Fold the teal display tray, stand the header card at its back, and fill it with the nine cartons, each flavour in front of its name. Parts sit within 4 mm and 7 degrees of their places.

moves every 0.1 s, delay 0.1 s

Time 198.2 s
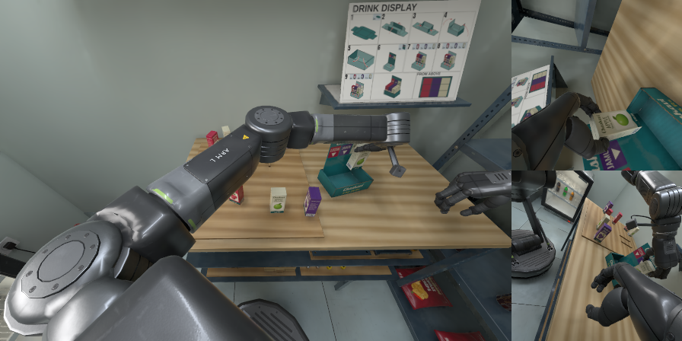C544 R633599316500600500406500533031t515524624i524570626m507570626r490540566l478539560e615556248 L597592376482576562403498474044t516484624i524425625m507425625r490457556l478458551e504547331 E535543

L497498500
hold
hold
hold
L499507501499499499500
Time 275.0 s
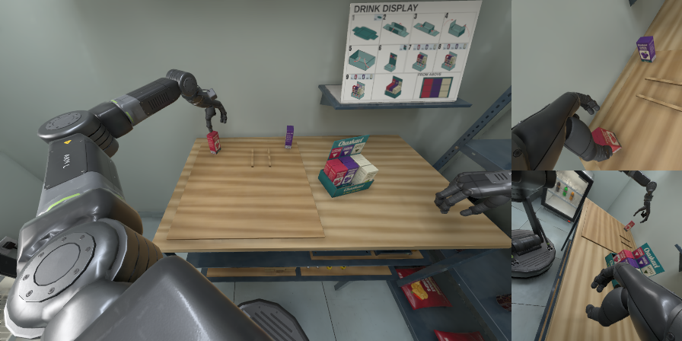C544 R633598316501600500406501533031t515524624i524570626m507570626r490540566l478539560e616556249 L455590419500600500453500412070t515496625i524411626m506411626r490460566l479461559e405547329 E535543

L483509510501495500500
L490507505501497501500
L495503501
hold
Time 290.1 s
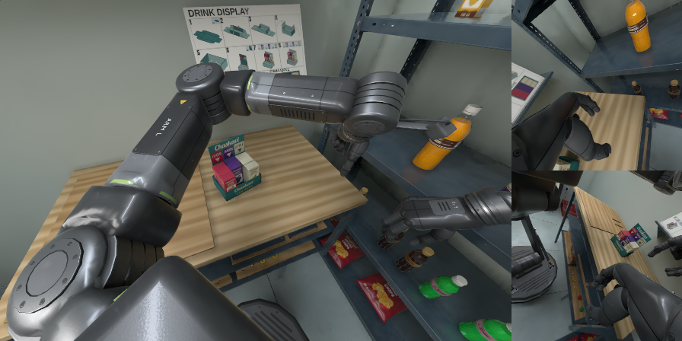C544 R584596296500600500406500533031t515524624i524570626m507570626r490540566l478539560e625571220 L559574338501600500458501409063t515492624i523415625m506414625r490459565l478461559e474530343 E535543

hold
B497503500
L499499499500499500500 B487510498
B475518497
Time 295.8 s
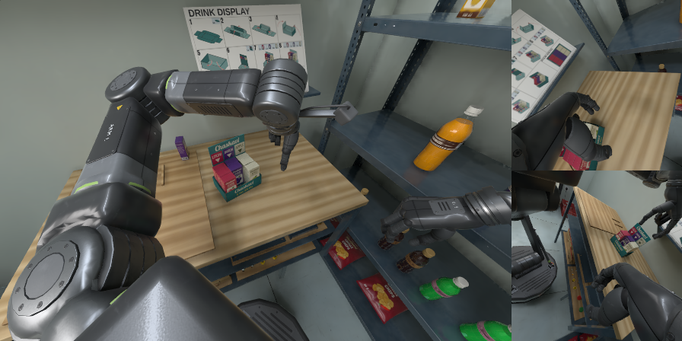C544 R584596296500600500406500533031t515524624i524570626m507570626r490540566l478539560e625571220 L516569342500600500475500403070t515495624i523411625m506411625r490459565l478461559e436533343 E535543

L446501522500495500500e444514477
L446500522500495500500e447514473
L446500521500494500500e452514470
L447501521500494500500
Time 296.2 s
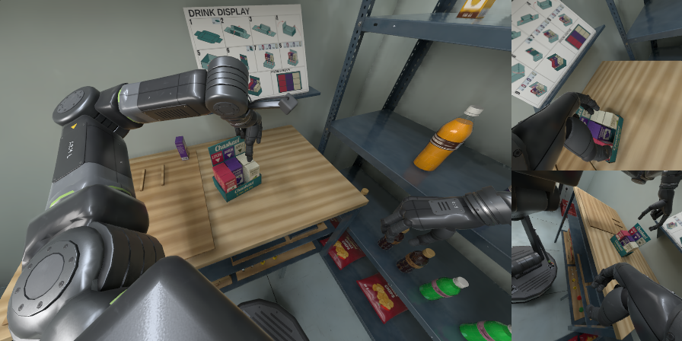C544 R584596296500600500406500533031t515524624i524570626m507570626r490540566l478539560e626571220 L494570352500600500482500402070t515495624i523411625m506411625r490459565l478461559e412539334 E535543

L446502521500494500500
L446502521500494501500
L447502521501494501500
L447502522501494500500
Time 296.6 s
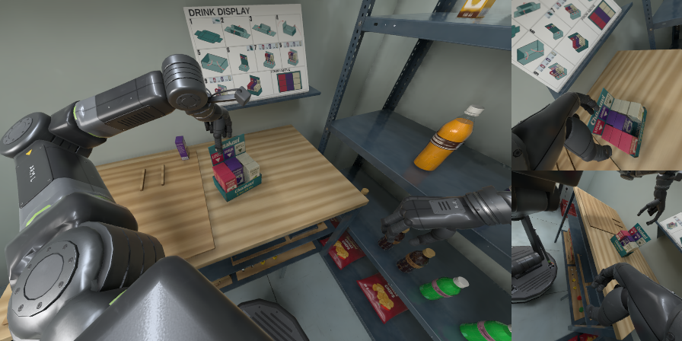C544 R584596296500600500406500533031t515524624i524570626m507570626r490540566l478539560e626571220 L472571361500600499491499400070t515495624i523411625m506411625r490459565l478461559e395546320 E535543

L448503525500494500500
L450504528500495500500
L455507532500495501500
L457510536501494501500
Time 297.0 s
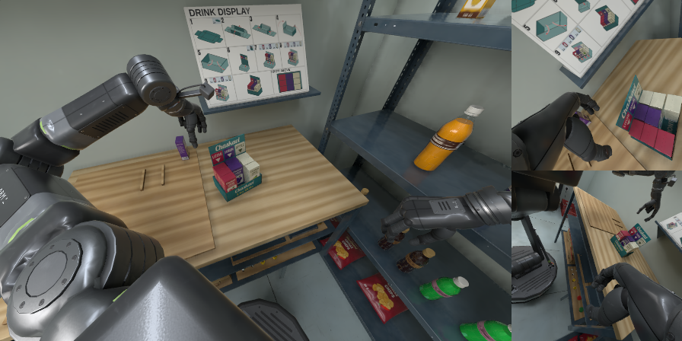C544 R584596296501600500406500533031t515524624i524570626m507570626r490540566l478539560e626571220 L450573372501600499498499400070t515495624i523411625m506411625r490459565l478461559e386550308 E535543

L461512539501494500500
Re500499500 L463514540501494500500e501503502
L463516542501494500500
L465516542501494500500
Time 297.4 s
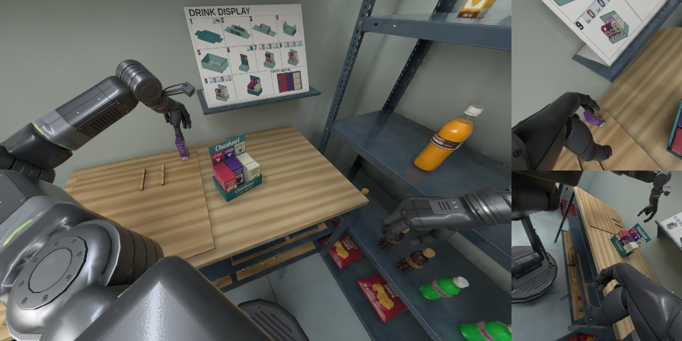C544 R584596296501600500406501533031t515524624i524570626m507570626r490540566l478539560e626571220 L434577385501600499506499400070t515496624i523411625m506410625r490459565l478461559e385551305 E535543

L467517540500495501500
L471517537501495501500
L477518531501495500500
L483517523501496500500
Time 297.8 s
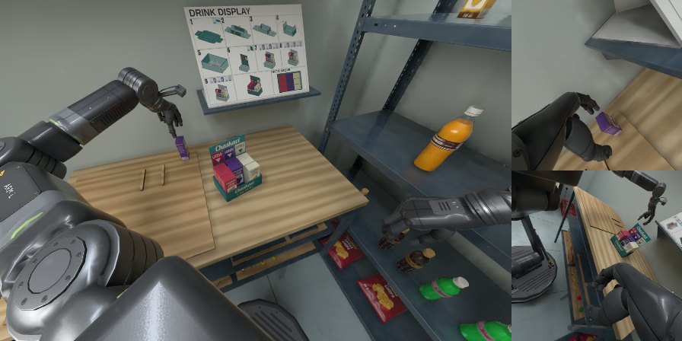C544 R585596296501600500406501533031t515524624i524570626m507570626r490540566l478539560e626570220 L418586404500600499514499401070t515496624i523411625m506410625r490459566l478461559e388550310 E535543

L490514515501497500500
L495510508501498501500
L499505503
hold
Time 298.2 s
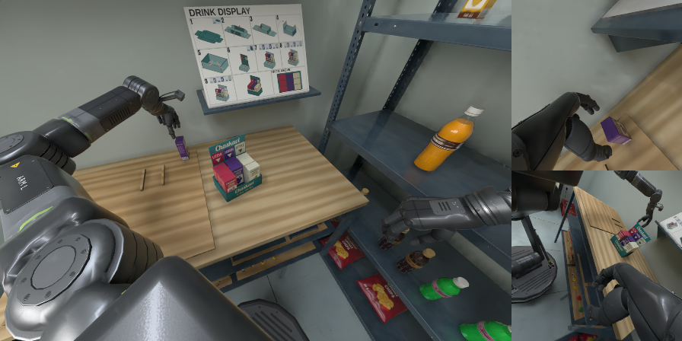C544 R585596296501600500406501533031t515524624i524570626m507570626r490540566l478539560e626571220 L412592411500600499519499402070t515496624i523411625m506410625r490459566l478461559e390550313 E535543

hold
hold
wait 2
L502498499
L503498499
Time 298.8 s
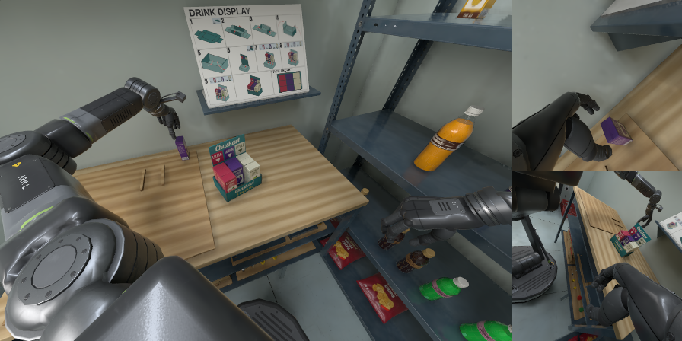C544 R585596296501600500406501533031t515524624i524570626m507570626r490540566l478539560e626571220 L412593412500600500519500402070t515496624i523411625m506410625r490459566l478461559e390550313 E535543

hold
hold
hold
L501511499500499499500t500496500i500503500m500503500
L501522499500498499500t500495500i500505500m500505500
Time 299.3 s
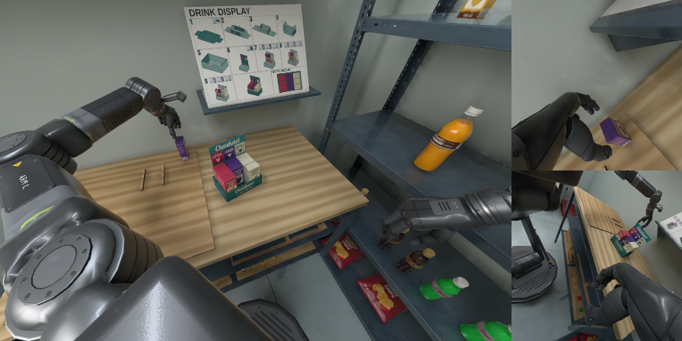C544 R585596296501600500406501533031t515524624i524570626m507570626r490540566l478539560e626571220 L413593412500600500519500402070t515496624i523411625m506410625r490459566l478461559e390550314 E535543

L500525499t500495500
L501519499t500495500i500505500m500505500
L501510499t500496500i500505500m500505500
Lt500496500i500505500m500505500
